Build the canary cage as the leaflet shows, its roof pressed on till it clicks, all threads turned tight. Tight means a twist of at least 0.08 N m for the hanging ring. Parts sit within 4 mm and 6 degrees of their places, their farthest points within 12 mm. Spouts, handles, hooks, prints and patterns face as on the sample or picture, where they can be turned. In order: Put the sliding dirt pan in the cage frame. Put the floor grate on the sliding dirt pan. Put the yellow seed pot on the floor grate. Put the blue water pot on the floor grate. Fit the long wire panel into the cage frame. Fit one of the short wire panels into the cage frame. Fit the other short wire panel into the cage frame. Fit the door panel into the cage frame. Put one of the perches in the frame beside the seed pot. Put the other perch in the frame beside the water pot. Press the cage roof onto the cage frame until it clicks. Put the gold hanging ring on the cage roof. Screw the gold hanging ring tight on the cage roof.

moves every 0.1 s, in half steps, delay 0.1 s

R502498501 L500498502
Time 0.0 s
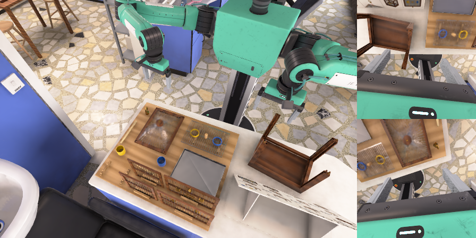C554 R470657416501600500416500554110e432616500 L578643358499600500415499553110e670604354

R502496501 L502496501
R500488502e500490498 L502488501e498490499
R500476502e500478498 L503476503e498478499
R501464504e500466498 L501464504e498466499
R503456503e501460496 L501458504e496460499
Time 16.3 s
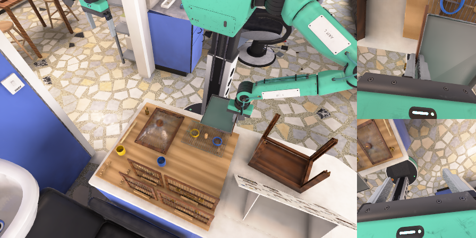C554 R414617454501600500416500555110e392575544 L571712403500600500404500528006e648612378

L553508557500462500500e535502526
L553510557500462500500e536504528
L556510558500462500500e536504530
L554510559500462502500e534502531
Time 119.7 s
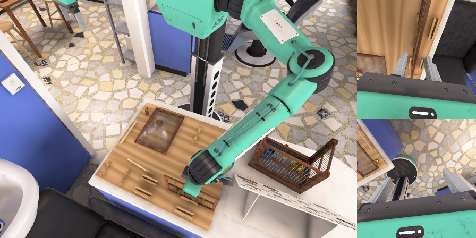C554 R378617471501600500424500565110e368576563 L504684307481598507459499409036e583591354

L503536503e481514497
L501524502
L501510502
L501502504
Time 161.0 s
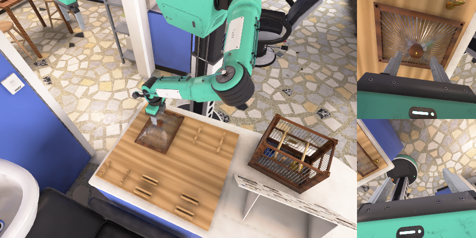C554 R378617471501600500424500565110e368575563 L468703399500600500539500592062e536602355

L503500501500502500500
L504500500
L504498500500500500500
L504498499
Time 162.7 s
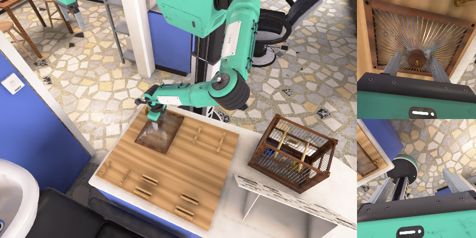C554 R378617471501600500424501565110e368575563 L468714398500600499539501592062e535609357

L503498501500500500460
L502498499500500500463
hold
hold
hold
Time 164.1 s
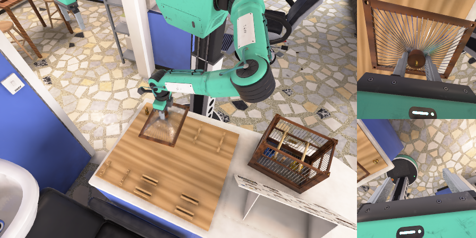C554 R378617471501600500424501565110e368575563 L484687393500600499525501597036e554592352

L596450471500476500500
L596452471500476500500
L593450469499474498500
L595450469501474497500
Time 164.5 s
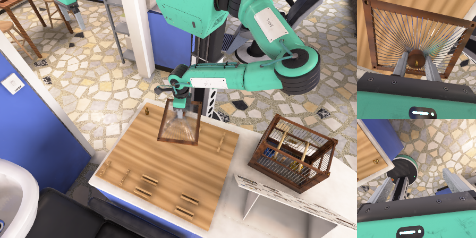C554 R378617471501600500424501565110e368575563 L502678387500600499509501600036e580586354

Re499500496 L595450469500476500500e625478539
L594450471500476500500
L594450471499474498500
L593450469499474498500
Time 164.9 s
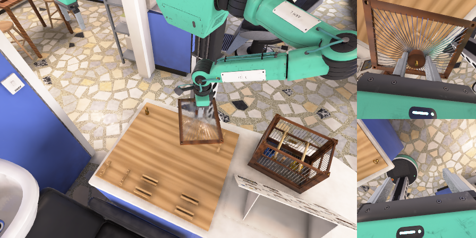C554 R378617471501600500424500565110e368575563 L522667380500600499490501599036e609582365

L593452469500476500500
L593452469500476500500
L597458468500474500500
L599466467499472498500
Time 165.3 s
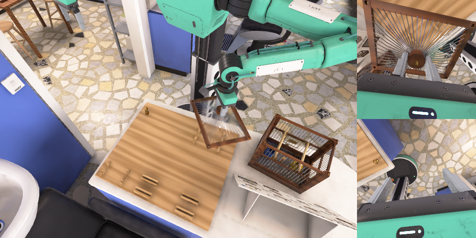C554 R378617471501600500424500565110e368575562 L542657374499600500472500596036e634586385

L601478466499472498500e574536600
L603488466499472498500
L604494465499472498500
L605496467499472498500e541522587
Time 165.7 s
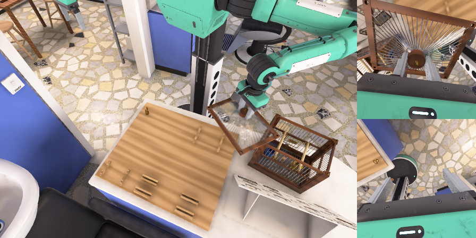C554 R378617471501600500424500565110e368575562 L567654365500600500450500587036e648593407

L604498465497472499500e532524582
L604496465497472499500e524520572
L604496465500472500500e517514560
L604498465500472500500e514510552
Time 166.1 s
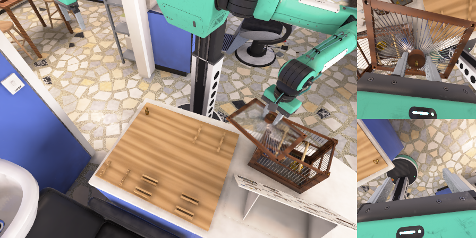C554 R378617471501600500424500565110e368575562 L587654359500600500435500576036e654598424

L603498466499472498500e511510543
L601496466499474498500e506508532
L593496469499476498500e505502524
L582498474499478498500e504500516
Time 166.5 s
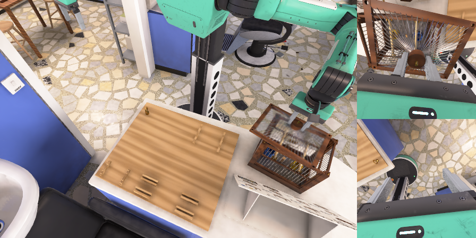C554 R378617471501600500424500565110e368575562 L608654352500600500421500562036e656600432

L555510482499484498500e501504508
L528520493
L510514498
L503504501500498500500
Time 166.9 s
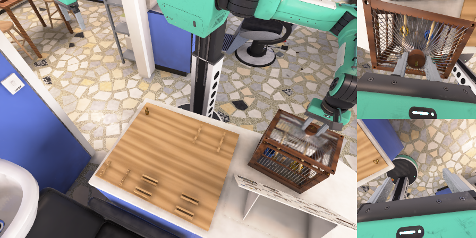C554 R378617471501600500424500565110e368575562 L617658349501600500417501556036e656600433

hold
hold
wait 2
L500496504
L498496505
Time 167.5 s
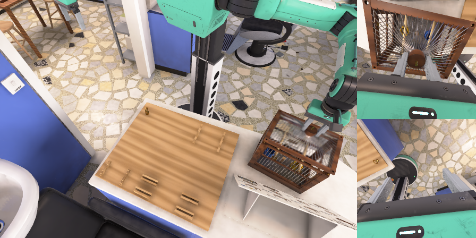C554 R378617471501600500424500565110e368575562 L616658349501600500417501555036e656600433

hold
hold
hold
L501500502
L499504503
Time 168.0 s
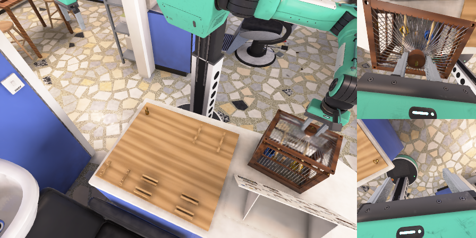C554 R378617471501600500424500565110e368575562 L616658349501600500417501555036e656600433

L499508503
L499508503
L501508502
L501506502
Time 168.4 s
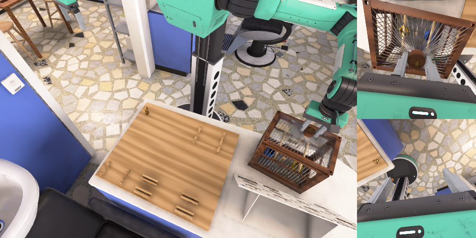C554 R378617471501600500424500565110e368575562 L616660349501600500417501555036e656600433

L499506503
L499508503
L501508504
L501508504
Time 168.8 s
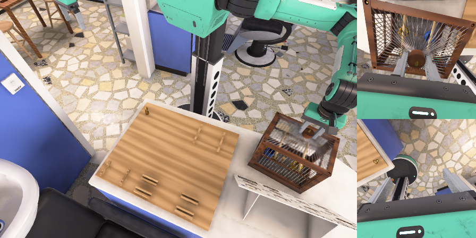C554 R378617471501600500424500565110e368575562 L616662349500600500417500555036e656600433

L501512504
L501498502
hold
hold
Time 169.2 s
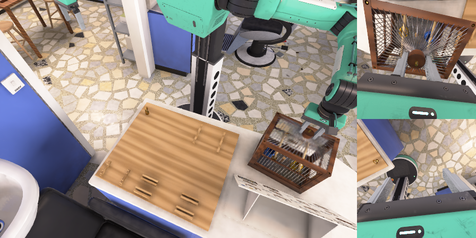C554 R378617471501600500424500565110e368575562 L616662349501600500417500555036e656599433

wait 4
L499494503
L499490503
hold
hold
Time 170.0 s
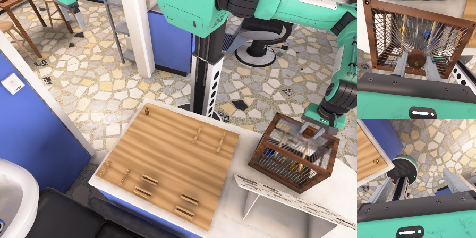C554 R378617471501600500424500565110e368575562 L616662349501600500417500555036e656599433

hold
L498494505498502501519
L497492503
L498474505
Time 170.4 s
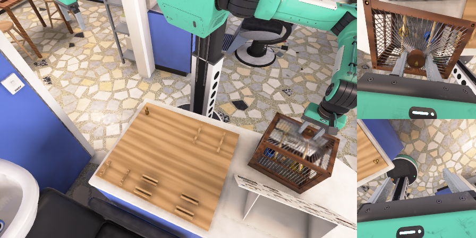C554 R378617471501600500424500565110e368575562 L616662349500600499417501556055e656599433

L494456507500498500480
L474446515e499500498
L450450526500496500500e497504493
L425472538500494500500e497500486
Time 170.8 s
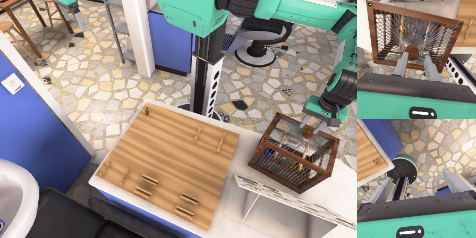C554 R378617471501600500424500565110e368575562 L610652352500600499416501554035e656599433

L406496546500494500500e495496476
L400516551500494500500e495494472
L401526548500494500500e491496461
L404534547501492502500e487492451
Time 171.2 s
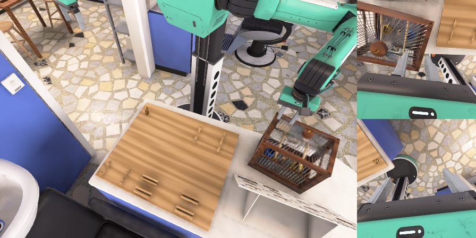C554 R378617471501600500424500565110e368575562 L589654361501600499414502550035e655598427

L404536547501494502500e483492442
L405536548501494502500e480488433
L403534549501494502500e472480419
L404536547500492500500e461472401
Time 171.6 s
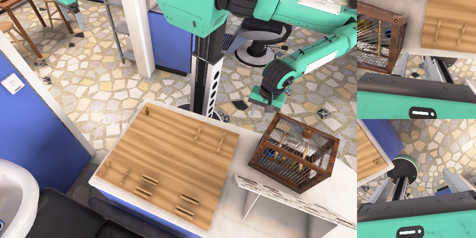C554 R378617471501600500424500565110e368575562 L568662371501600499411501546035e650595413

L404536545500492500500e446462386
L404536547501494502500e430456377
L405534548501494502500
L403536549501494502500
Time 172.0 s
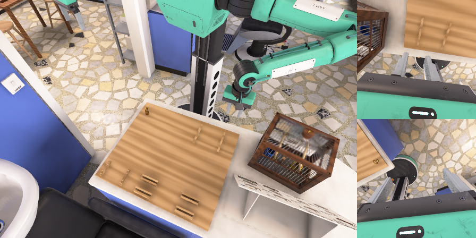C554 R378617471501600500424500565110e368575562 L547670380501600499409501541035e635587387

L403536547501494502500
L404534547501494502500
L406534546500492500500
L404534547498492501500
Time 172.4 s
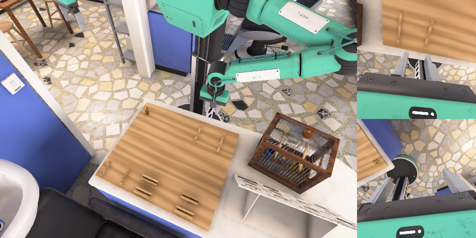C554 R378617471501600500424500565110e368575562 L526678390501600499407501537035e607586364

L404536547499494503500
L404536547501494502500
L406534546501492502500e359536470
L406534546501492502500e362540484
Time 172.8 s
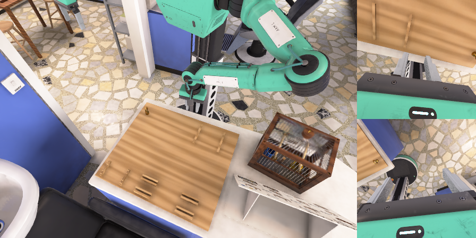C554 R378617471501600500424500565110e368575563 L505686400501600499405501532035e575594353

L406534546501494502500e369544496
L406536546501494502500e376546506
L406536544499494503500e380540513
L406534544498494501500
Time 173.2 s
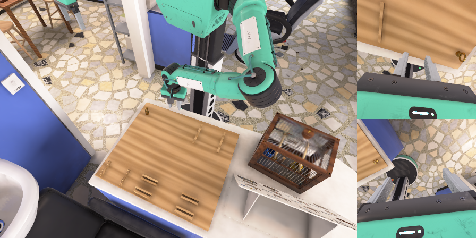C554 R378617471501600500424500565110e368575563 L481695410500600499404501527035e548603354

L406534546500494500500
L406534546501494502500
L406536544499492503500e404538540
L409534542499494503500e408534545
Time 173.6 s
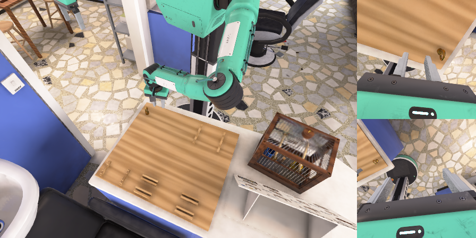C554 R378617471501600500424500565110e368575563 L460703420501600498402501521035e525612361

L415532540501494502500e420532547
L433524533
L453516523501496502500
L478508511
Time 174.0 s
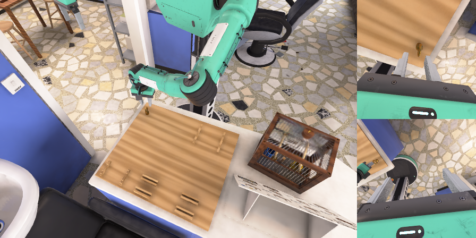C554 R378617471501600500424501565110e368575563 L447708426501600499402501518035e512618370

hold
hold
hold
hold
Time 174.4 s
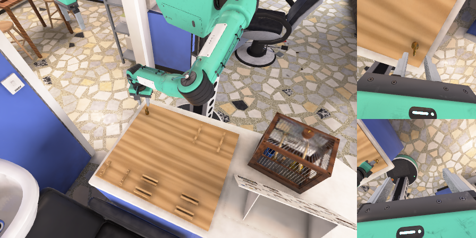C554 R378617471501600500424500565110e368575562 L447708426500600499402500518035e511619370

hold
L504498499
L506500498
L506500498
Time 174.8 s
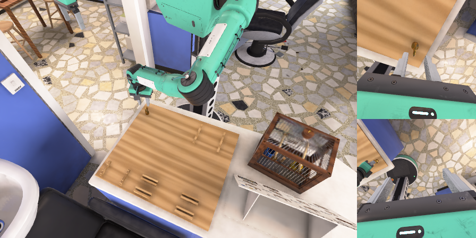C554 R378617471501600500424501565110e368575563 L447708426500600499402500518035e512618370

hold
L504498500
hold
L504506500
L505526502
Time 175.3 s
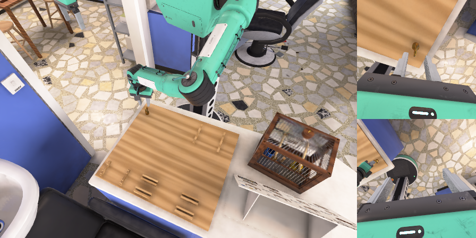C554 R378617471501600500424501565110e368575563 L447709426500600499402500518035e512619370

L507544502
L504554500e495528515
L504550500
L503538501
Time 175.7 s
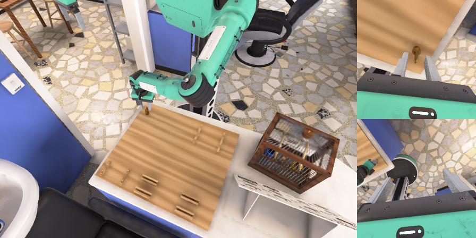C554 R378617471501600500424500565110e368575563 L448720426500600499402500518035e512625373

L503524501
L503510501
hold
hold
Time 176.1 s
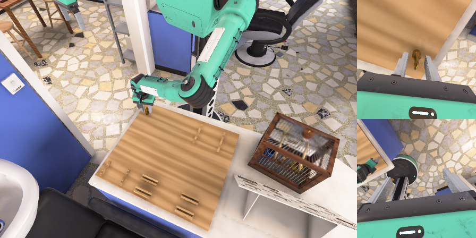C554 R378617471501600500424501565110e368575563 L448723426500600499402500518035e512627374

L503498501500500500496
hold
L504498499500500500464
L504498499
hold
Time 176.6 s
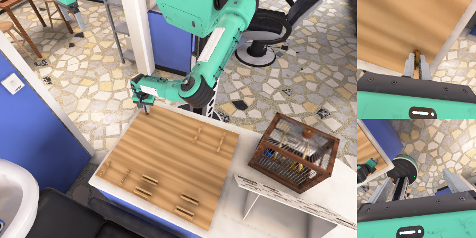C554 R378617471501600500424501565110e368575563 L448723426500600499402501518006e512627374

hold
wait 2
L506478500
L517456493500496500500
L542448481500492500500e534466465
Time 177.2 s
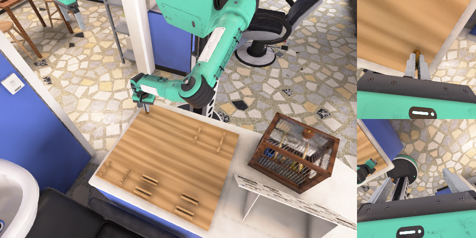C554 R378617471501600500424501565110e368575563 L449719426500600499401500517006e513625372

L570452470500486500500e556466456
L586454462500484500500e575466451
L593456459500482500500e587466453
L593456459500482500500
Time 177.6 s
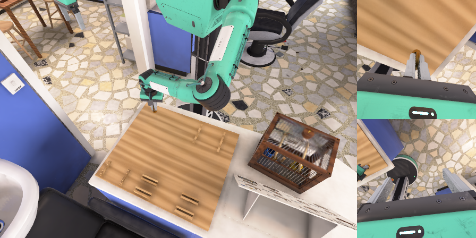C554 R378617471501600500424501565110e368575562 L465709418500600499400500506006e529617362

L591456459500482500500
L591458459501482497500e598464470
L593458459499482498500e602460475
L593458459500482500500e609460482
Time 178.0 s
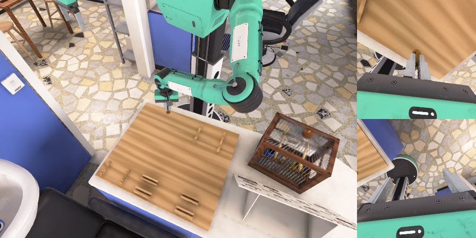C554 R378617471501600500424501565110e368575563 L485700409500600499400500492006e551609355

L593456459500482500500e615460491
L593458459500482500500e618456498
L593458459499482498500
L593458459501482497500
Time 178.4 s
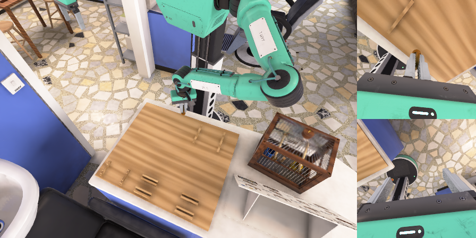C554 R378617471501600500424501565110e368575563 L507689399500600499403500477006e577600354

L591456459500482500500
L591456459500482500500
L591458459500482500500
L591458459499482498500
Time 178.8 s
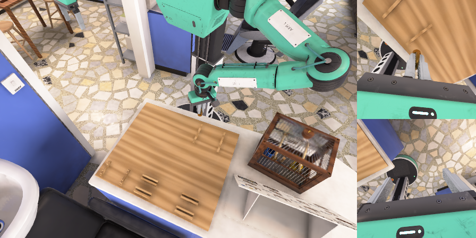C554 R378617471501600500424501565110e368575563 L524681391500600500406500466006e607592364

L591458459499482498500
L591458459500482500500
L590456460500482500500
L590456460499482498500
